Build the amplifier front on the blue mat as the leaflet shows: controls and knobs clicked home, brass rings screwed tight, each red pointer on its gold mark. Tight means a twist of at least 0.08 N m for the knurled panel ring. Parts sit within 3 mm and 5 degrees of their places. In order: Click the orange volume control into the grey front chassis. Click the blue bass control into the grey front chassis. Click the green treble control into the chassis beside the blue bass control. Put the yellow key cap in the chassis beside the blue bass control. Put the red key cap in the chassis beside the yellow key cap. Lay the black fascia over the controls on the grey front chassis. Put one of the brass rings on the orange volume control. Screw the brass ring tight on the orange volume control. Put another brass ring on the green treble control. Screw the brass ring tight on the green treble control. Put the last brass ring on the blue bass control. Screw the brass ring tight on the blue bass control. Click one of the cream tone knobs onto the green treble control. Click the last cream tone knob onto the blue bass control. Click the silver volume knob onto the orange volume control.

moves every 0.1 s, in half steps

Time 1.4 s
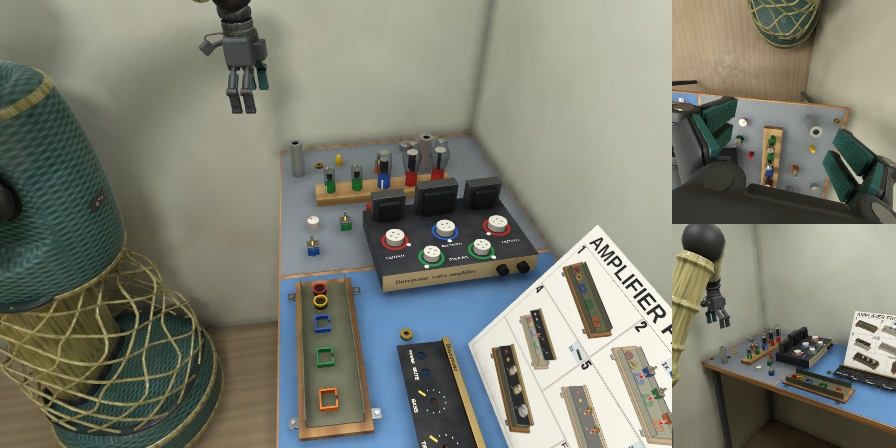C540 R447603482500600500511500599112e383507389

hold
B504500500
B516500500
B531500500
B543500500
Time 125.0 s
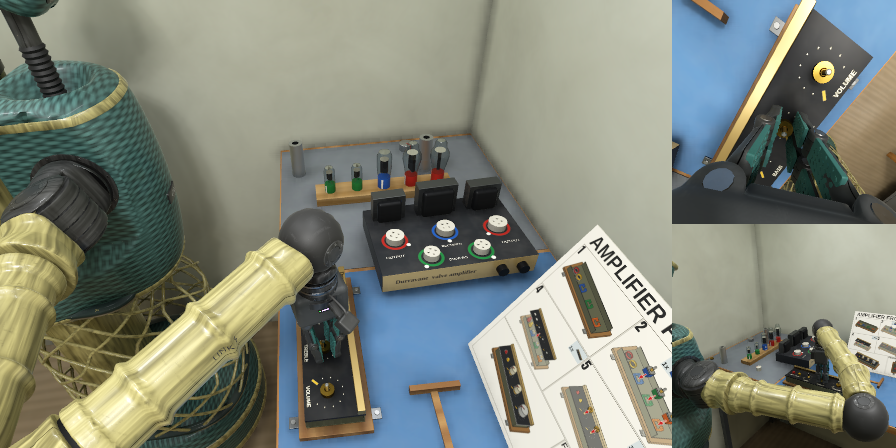C540 R487655357500600500404500474018e401614274

R499500501500602500500
R499500501500602500500
R499500501500602500500
R499500501499602499500
R499500501499602499500
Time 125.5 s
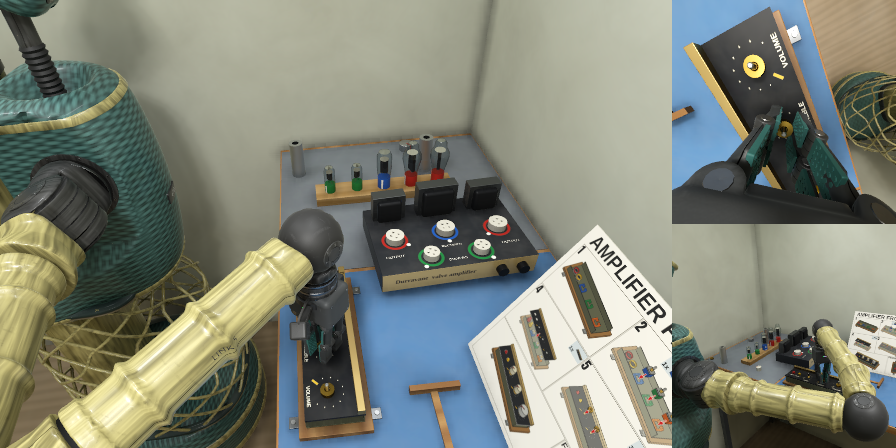C540 R487655357500600500424500565018e401613274

R499500501500604500500
R499500501499602501500
R499500501499602501500
R499500501500602500500
R497500500500602500500
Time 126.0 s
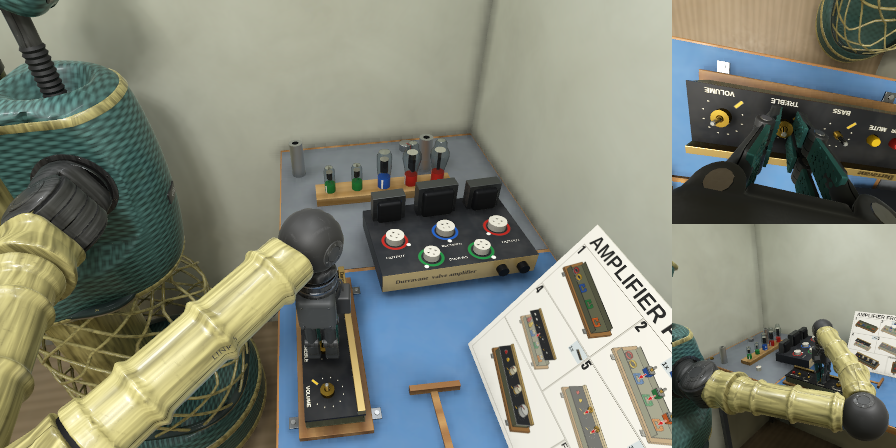C540 R487655357500600500513500599018e401613274

R499500501499600501500
R499500501499602501500
R499500501500602500500
R499500501499602501500
R499500501499602501500
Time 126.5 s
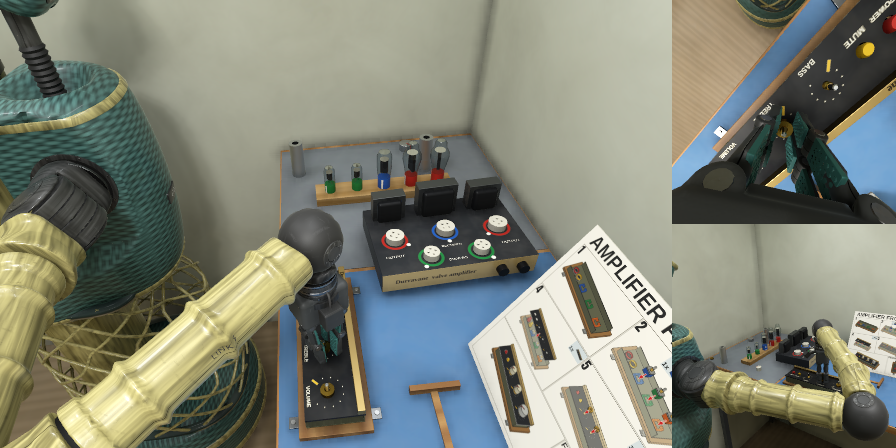C540 R487655357500600500584500554018e401612274

R499500501500602500500
R499500501500584500500
R499500501499544501500
R499500501499514501500
hold
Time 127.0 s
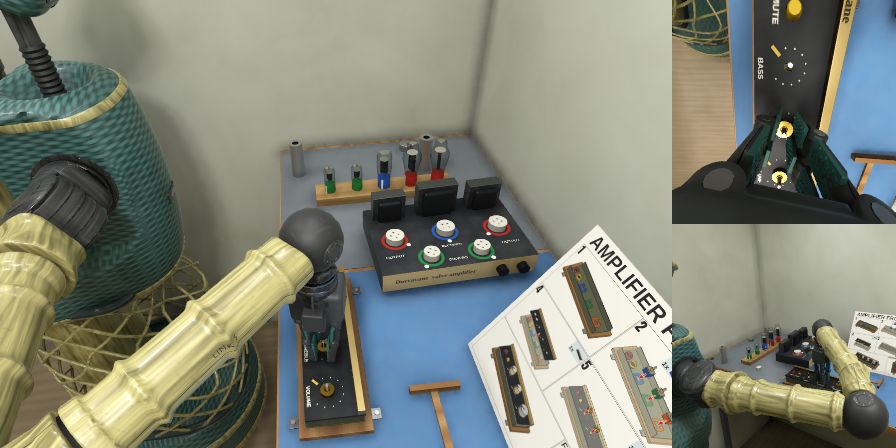C540 R487655357500600500599500488018e401612274

Re500512500
Re500514500
hold
hold
hold
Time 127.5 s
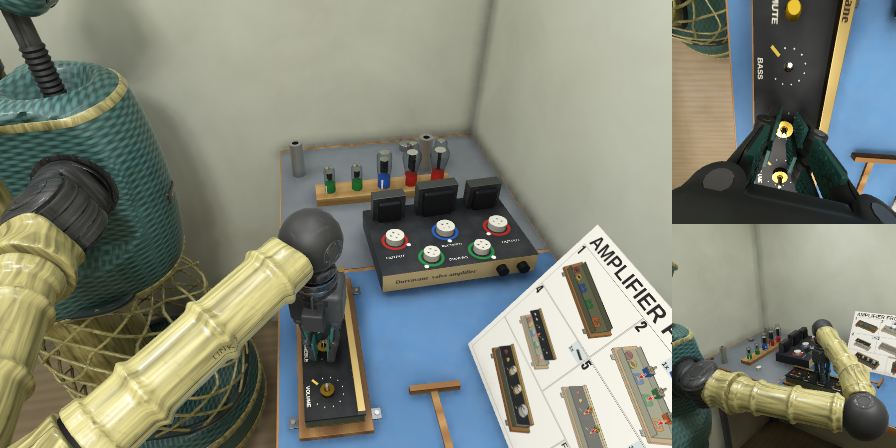C540 R487655357500600500599500487018e401613274

R499500501501500501510
R499500501501500501509
hold
hold
R500498500499484501500
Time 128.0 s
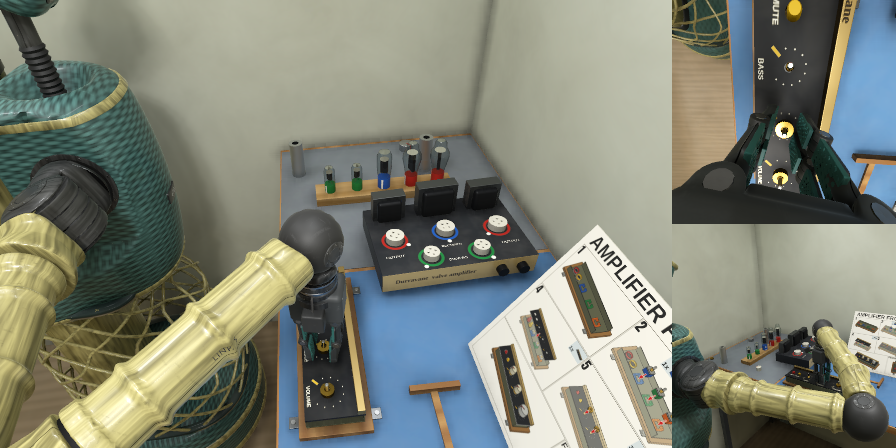C540 R487655357500600500599500489027e401613274

R500498500500444500500
R500500500500410500500
R499500501500400500500
R500498503500398500500
R501498501500398500500
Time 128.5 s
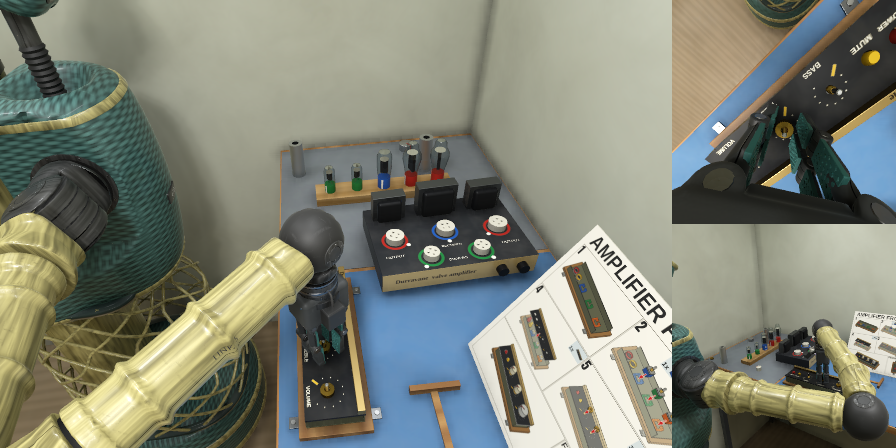C540 R487655357500600500573500568027e401613274

R500498500500398500500
R499498501500400500500
R499500501500400500500
R499500501500398500500
R500498500500398500500
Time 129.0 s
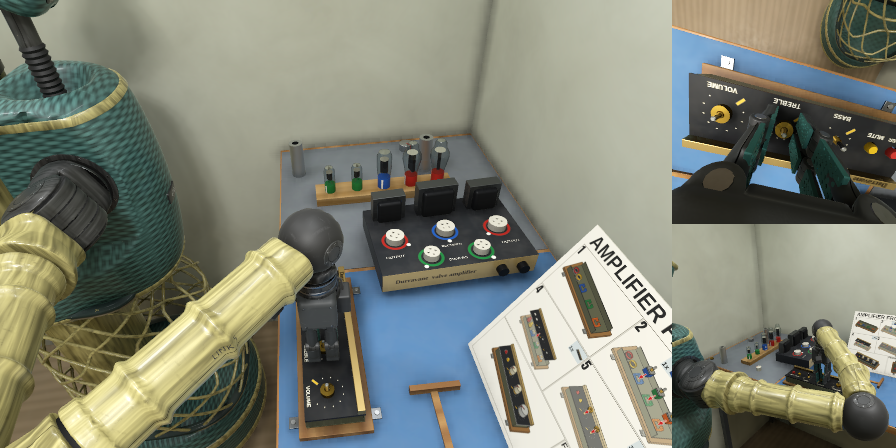C540 R487655357500600500495500600027e401613274

R500498500500398500500
R500500503500400500500
R500500503500400500500
R499498501500398500500
R499498501500398500500
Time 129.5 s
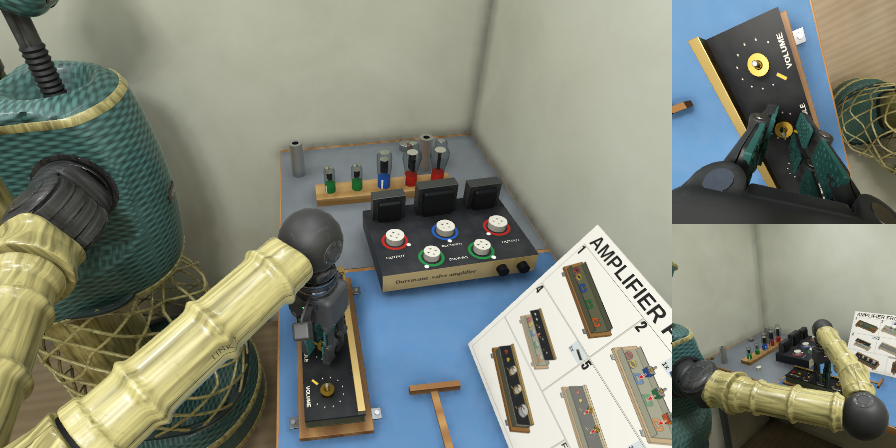C540 R487655357500600500415500552027e401613274

R499498501500398500500e500506497
R500500500500398500500
R500500500500398500500
R500498503500398500500
R500498503500400500500
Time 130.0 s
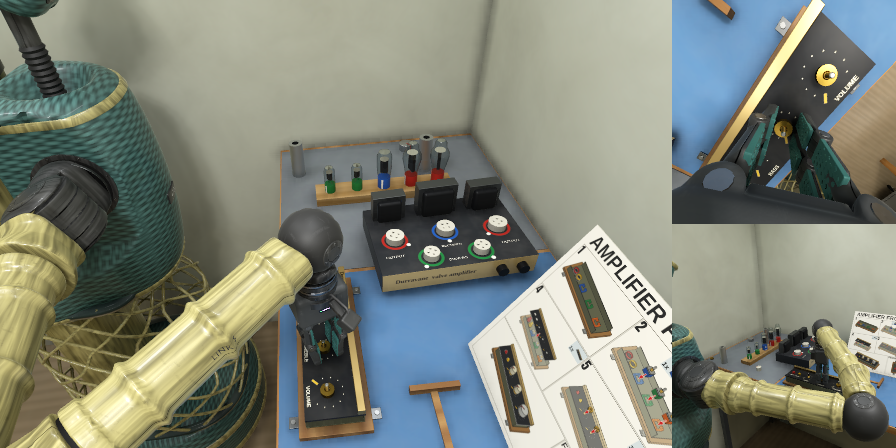C540 R487655357500600500414500449027e401613274

R500498500500400500500
R500500500500398500500
R499500501500398500500
R499498501500398500500
R499498501500400500500
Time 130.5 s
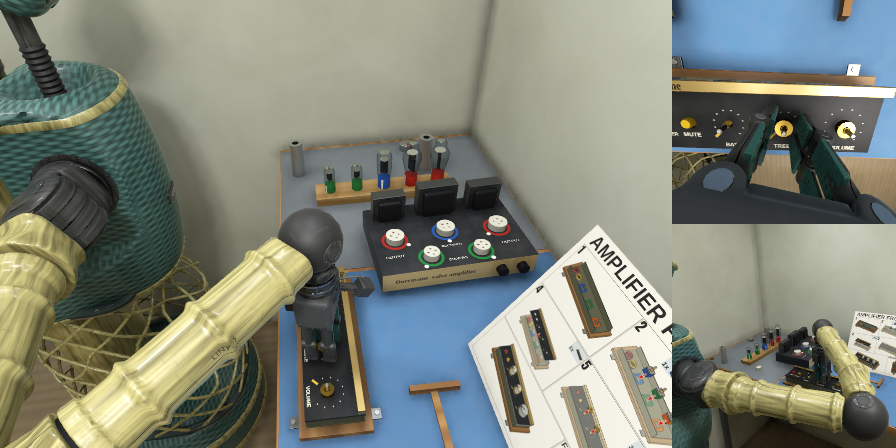C540 R487655357500600500493500400027e401613274

R500500500500404500500
R501500501500436500500
R500498503500474500473
R499498501500494500500
hold
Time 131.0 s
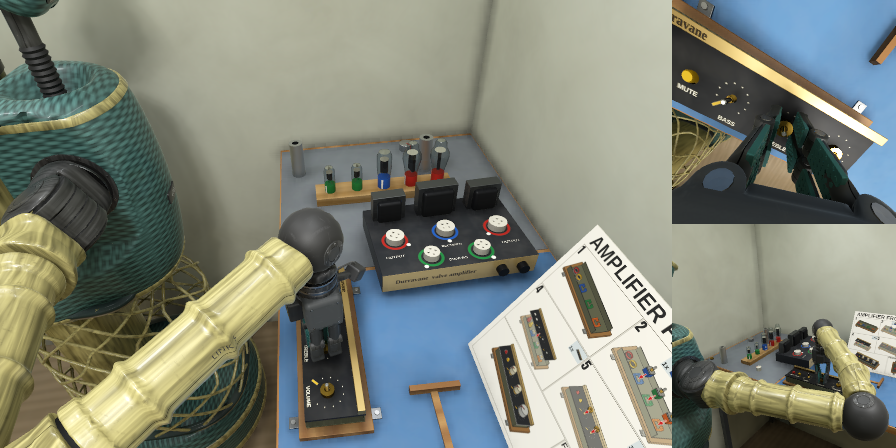C540 R487655357500600500532500405019e401613274

hold
R499500501500504500500
R499500501500538500500
R499500501500580500500e501506499
R499500501500598500500
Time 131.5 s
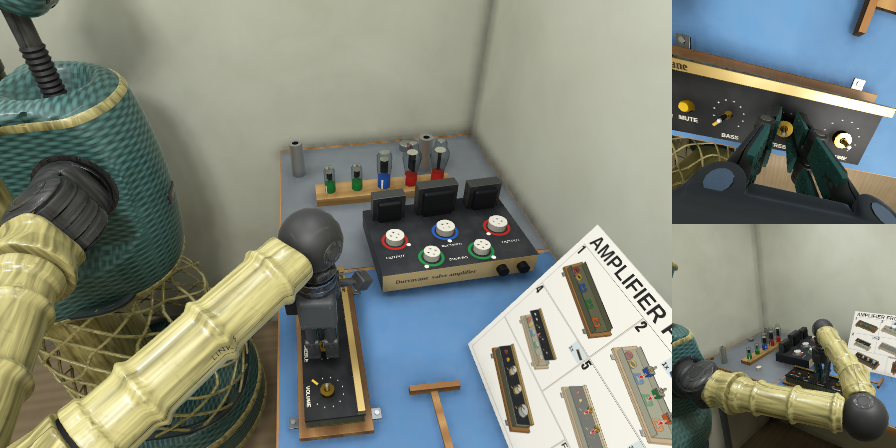C540 R487655357500600500492500400018e401613274

R500500500500602500500
R500500500500602500500
R500500500500602500500
R500500500500602500500
R500500500500602500500
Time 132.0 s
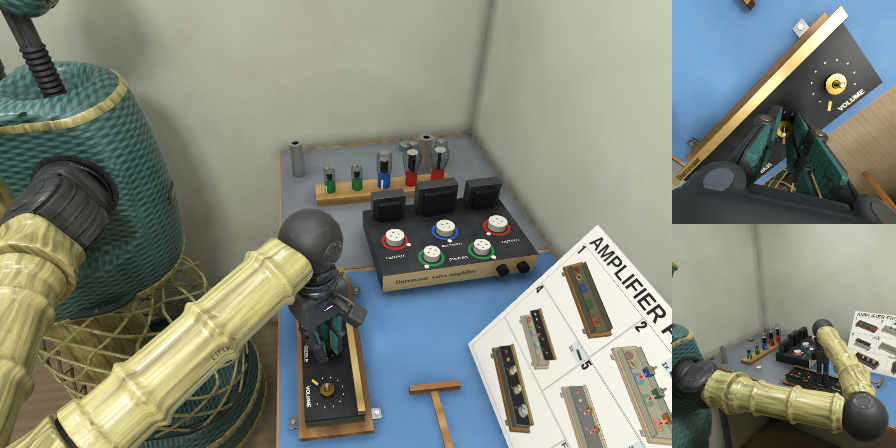C540 R487655357500600501413501451018e401613274

R500500500500602500500
R500500500499602501500
R500500500499602501500
R499500501500602500500
R497500500500602500500
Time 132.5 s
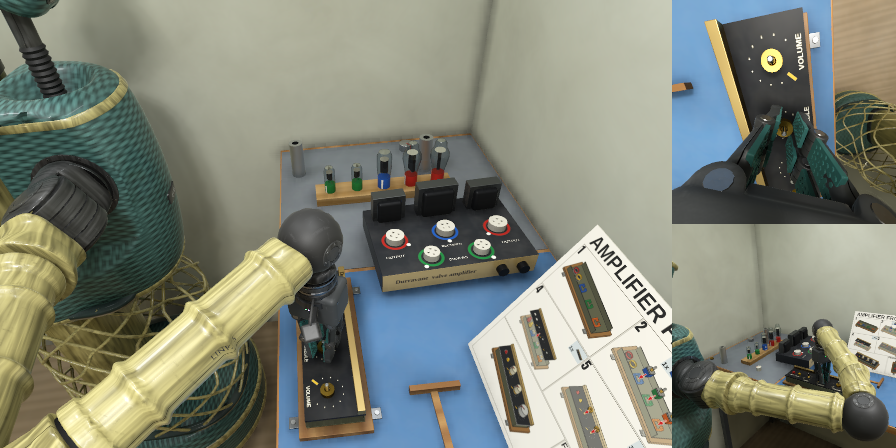C540 R487655357501600500407500536018e401613274

R497500500499602501500
R499500501499602501500
R499500501500600500500e501506499
R497500500500602500500
R497500500499602501500
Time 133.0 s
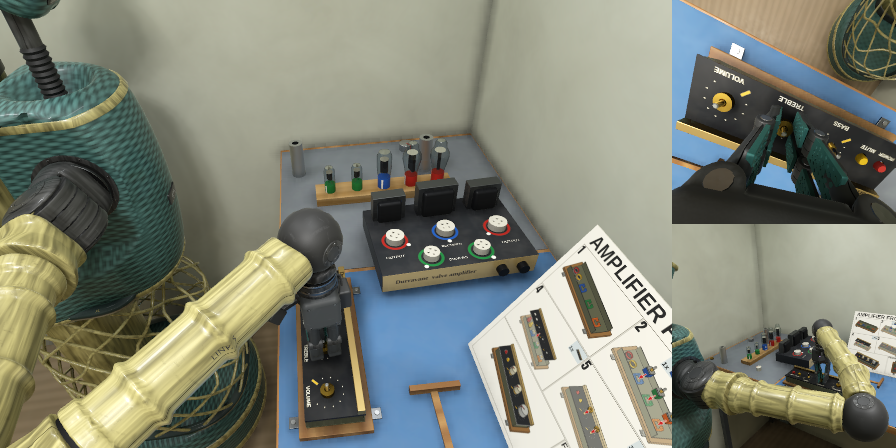C540 R487655357501600500487500599018e401613274

R497500500499602501500
R499500501500602500500
R499500501500602500500
R499500501499602501500
R497500500499602501500
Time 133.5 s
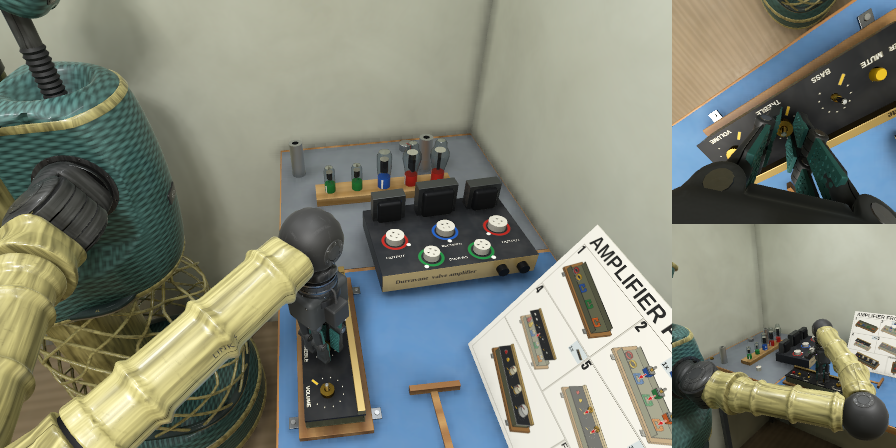C540 R487655357500600499568500573018e401613274

R497500500500602500500
R499500501500602500500
R499500501500602500500
R499500501500578500500
R499500501500538500500
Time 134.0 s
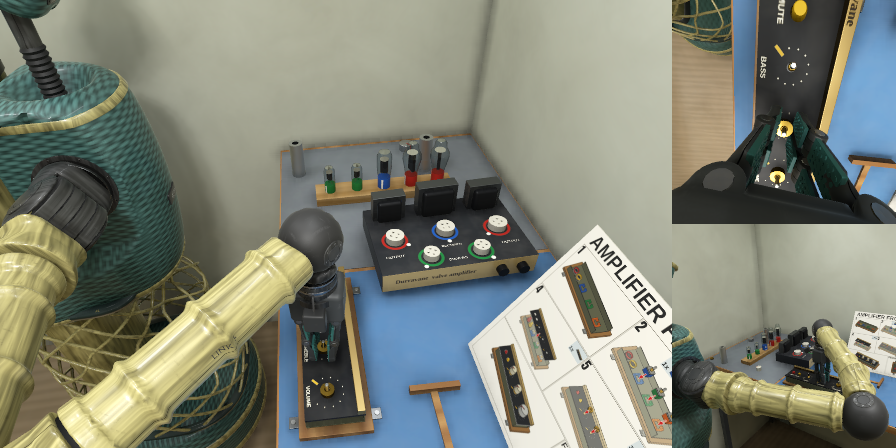C540 R487655357500600500599500489018e401613274

hold
hold
R499500501500500500510
R499500501500500500509
hold
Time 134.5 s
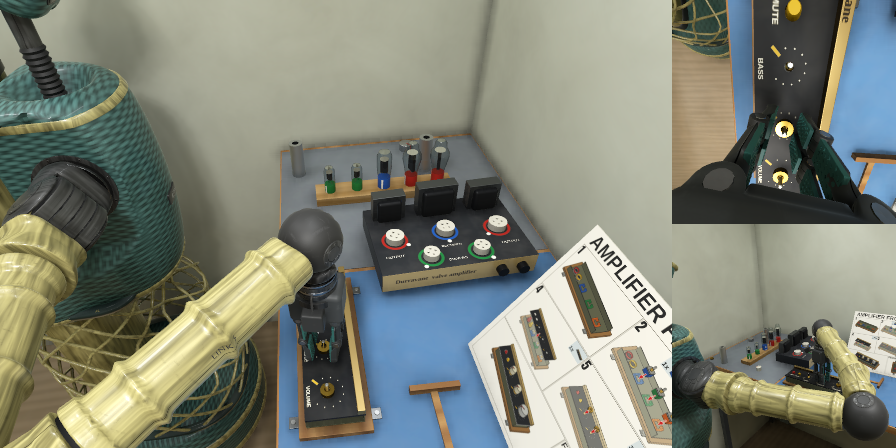C540 R487655357500600500599500487027e401613274

R500500500
R500500500500492500500
R499500501500456500500
R499498501500418500500
R501498501500402500500
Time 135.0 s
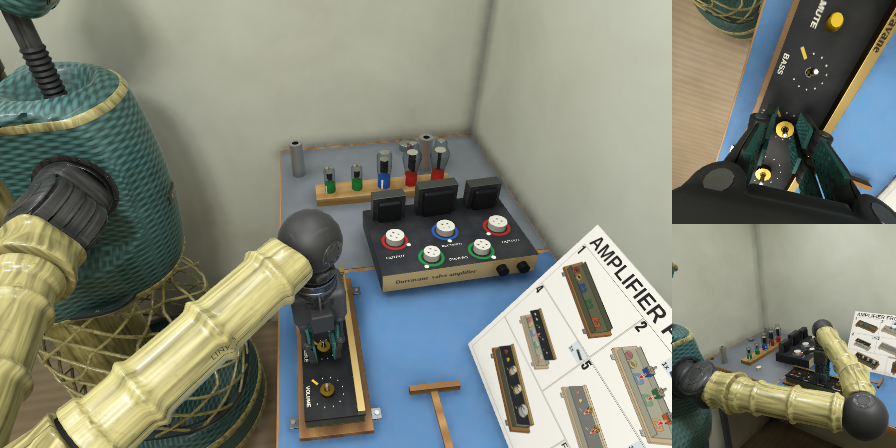C540 R486655357500600500596500529027e400613274

R501498501500400500500
R499500501499398501500
R499500501500398500500
R500498500500398500500
R500498500500400500500
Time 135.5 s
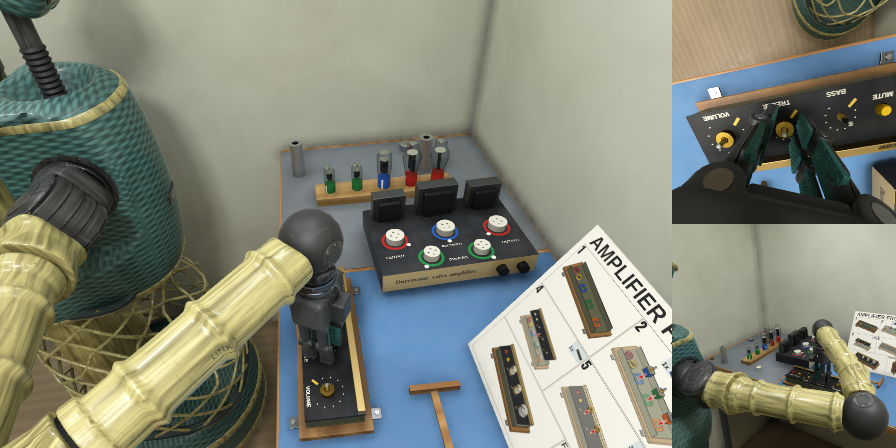C540 R487655357500600500529500596027e401612274

R500500503500398500500
R500500503500398500500
R499498501500398500500
R500498500500400500500
R500500500500400500500
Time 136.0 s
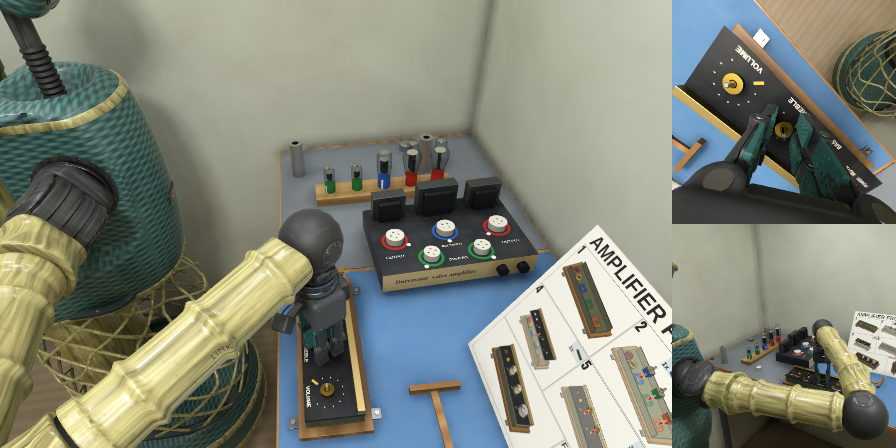C540 R487655357500600500438500578027e401612274

R499500501500398500500
R499500501500398500500
R500498503500398500500
R501498501500400500500e501506499
R500500500500398500500
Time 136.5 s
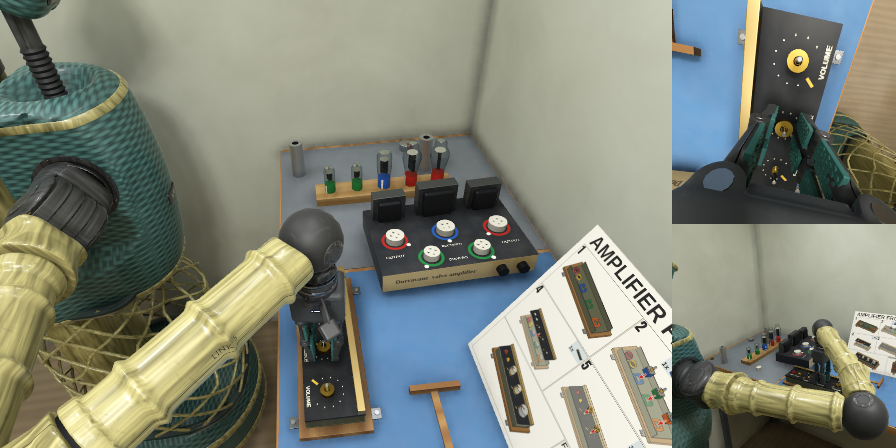C540 R487655357500600500400500492027e401612274

R499500501500398500500
R499498501501398499500
R499498501500398500500
R500500500500400500500
R501500501500400500500
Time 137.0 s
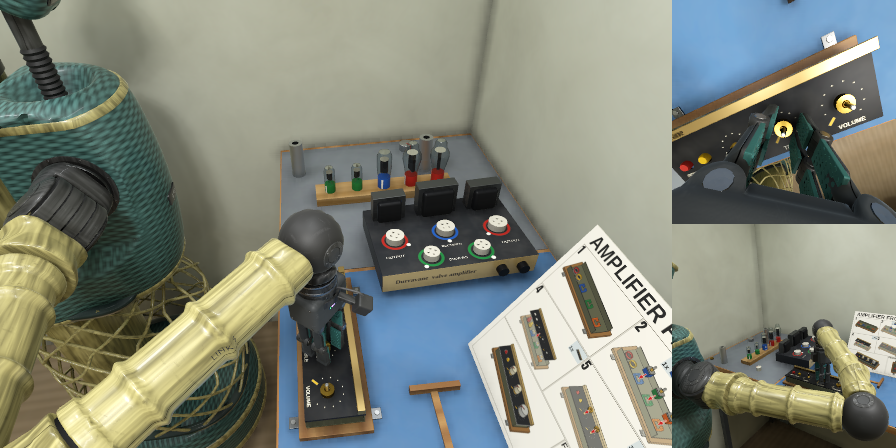C540 R487655357500600500451500413027e401613274

R499500501500398500500
R499498501500398500500
R500498500500400500500
R501498501500424500500
R500500503500464500473
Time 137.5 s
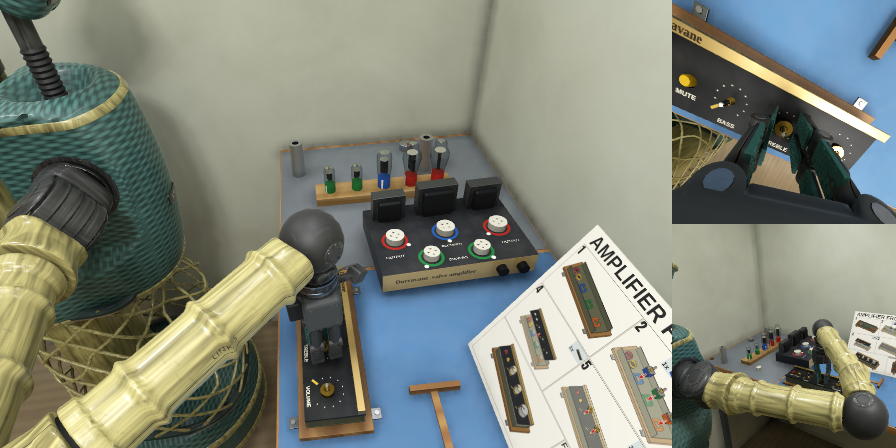C540 R487655357500600500528500404027e401612274

R499500501500490500500
hold
hold
hold
R499498501500528500500
